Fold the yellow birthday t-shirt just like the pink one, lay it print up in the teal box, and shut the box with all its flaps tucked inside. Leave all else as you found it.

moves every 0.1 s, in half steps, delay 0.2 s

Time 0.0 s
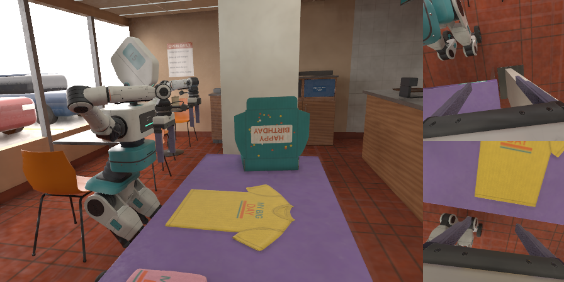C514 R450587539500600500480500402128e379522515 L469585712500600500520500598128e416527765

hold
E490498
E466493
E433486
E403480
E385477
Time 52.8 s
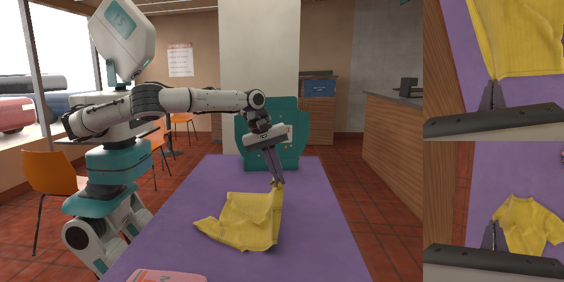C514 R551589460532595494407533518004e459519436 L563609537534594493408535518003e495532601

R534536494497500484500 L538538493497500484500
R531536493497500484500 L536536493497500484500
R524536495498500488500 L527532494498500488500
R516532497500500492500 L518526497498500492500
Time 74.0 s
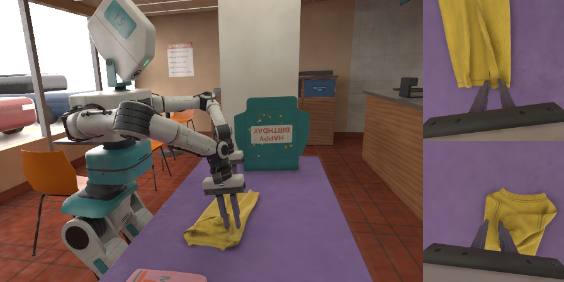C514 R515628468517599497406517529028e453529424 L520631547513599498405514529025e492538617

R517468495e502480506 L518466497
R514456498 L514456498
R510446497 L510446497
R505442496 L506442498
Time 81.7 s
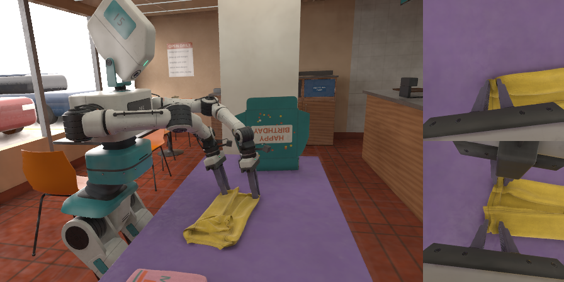C514 R511632546529595489463500407021e471538488 L542632533516598494463500407020e495543600

R499504498501500502490 L500506500500500500492
R499504498501500502490
hold
R500504500500500500494 L498506501501500502494
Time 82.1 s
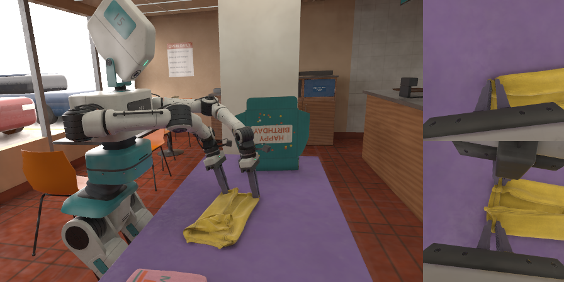C514 R511632546529595489463500407012e471538488 L542632533517598494463500407012e495543600

R500504500500502500494 L498506501501500502494
hold
hold
hold
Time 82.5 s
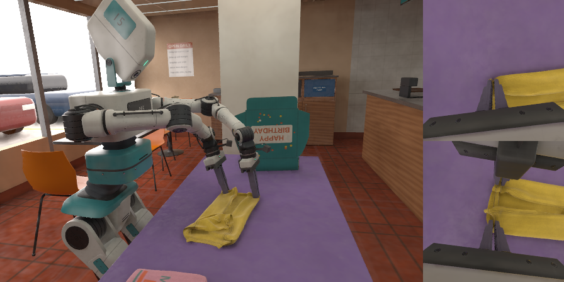C514 R511632546529595489462500407006e471538488 L542632533516598494463500407007e496543599

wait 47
R498490494 L496490495
R494476487 L495476489498502501500
R493468483500500500490 L493466483
R492466481 L492464481498500501500
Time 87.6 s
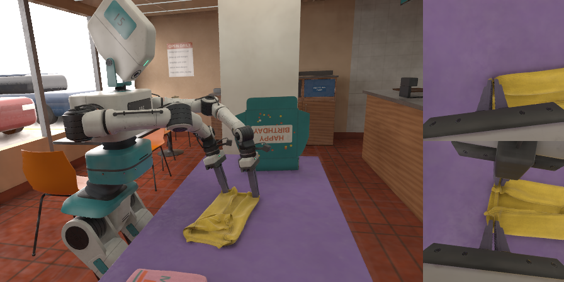C514 R511629545529595489462500407006e472536486 L541630532516598493462500407006e496541600

R491466478 L491464478
R490464474 L489466476498502501500
R489462470 L487464472
R486462469 L488460468496500501500
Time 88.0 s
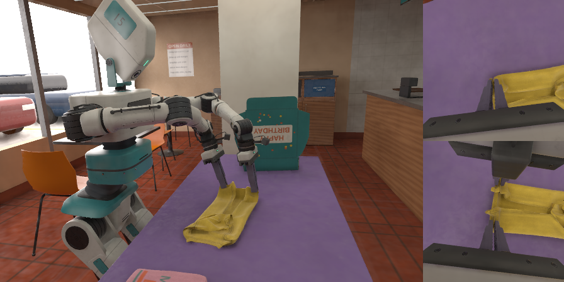C514 R509622541529595489462501407005e472532482 L539623528516598492462499408006e496538599

R485462463 L485460463494498502500
R483462459 L484462461
R481464458 L483464459496500501500
R481468458 L483468457494500500500
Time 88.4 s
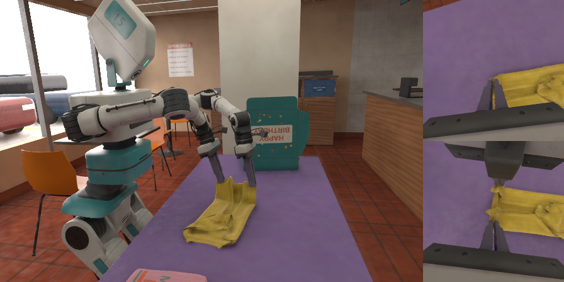C514 R505613532529595489462501407005e471523470 L536613520515598489462495408006e496534595

R482472455 L483472457494500500500
R482476455499500502500 L480474456494500502500
R482478455 L482476455494500502500
R480480456 L482480455494500500500
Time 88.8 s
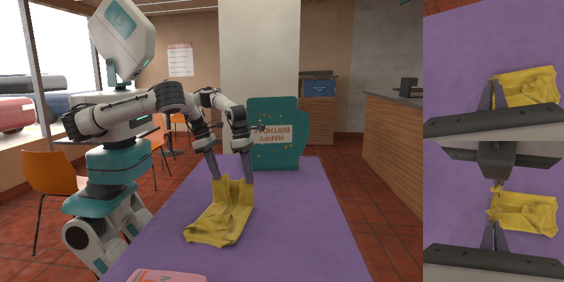C514 R502607523529595489462501407005e469519462 L532607511515598485462492408006e496532591

R480484456500498500500 L483484457494500500500
R482490453 L482490455492500500500
R482498453 L482498455492500500500
R480506456 L482506455492500502500
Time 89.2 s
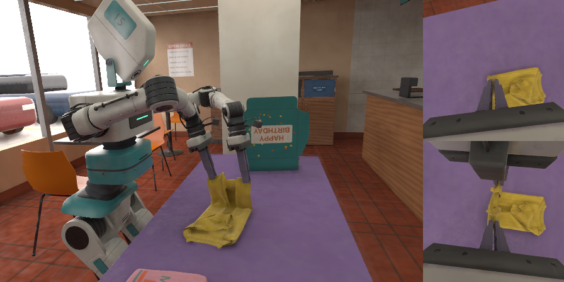C514 R497602513529595489463501407005e465515452 L528603501514597481462487408006e495531586

R480512454498500501500 L482512455492500502500
R482516453 L480516456492500500500
R482518455 L480518456492500500500
R480522456 L483520457492500500500
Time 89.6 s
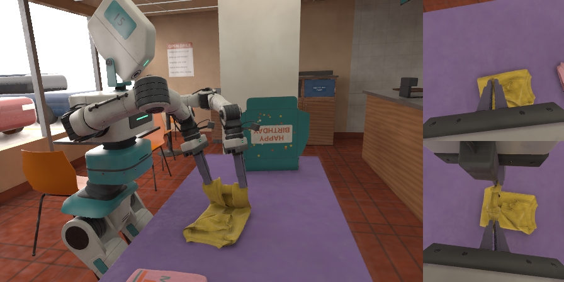C514 R493604502529595489464501407005e460516439 L524605490513596474462481409006e494533579

R481524458 L483524457492500500500
R483526459 L483528459494500500500
R484530461e482512470 L483532459494500500500
R484536461e482514470 L484534461494500500500
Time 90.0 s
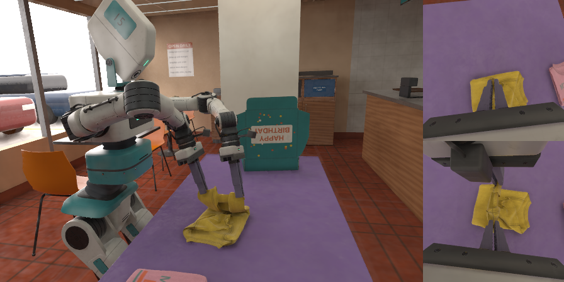C514 R489609493529595489464500407005e457517433 L520609481513594470462476410006e494536575

R485534463e481514472 L485534465494500502500
R486532467 L486532467492500502500
R489528472 L487528471494502500500e494514479
R488526474 L490526474496502499500
